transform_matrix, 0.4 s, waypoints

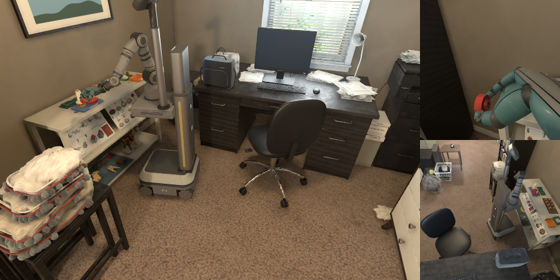R 359 389 994, 24 81 -53, 97 -17 17, 15, tips 12 20 104, 13 58 105, 5 38 52. Base. Camera -591 1682 1644, 11 -82 -56, -99 -13 0
matrix: -0.044 0.970 0.238 0.359 0.554 -0.175 0.814 0.389 0.832 0.167 -0.530 0.994; gripper: 0.015; thumb: 0.012 0.020 0.104; index: 0.013 0.058 0.105; middle: 0.005 0.038 0.052
base: 0.000 0.000 0.000

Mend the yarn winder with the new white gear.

matrix: -0.039 0.877 0.479 0.476 0.537 -0.386 0.750 0.268 0.842 0.286 -0.456 1.017; gripper: 0.000; thumb: 0.013 0.029 0.102; index: 0.014 0.049 0.104
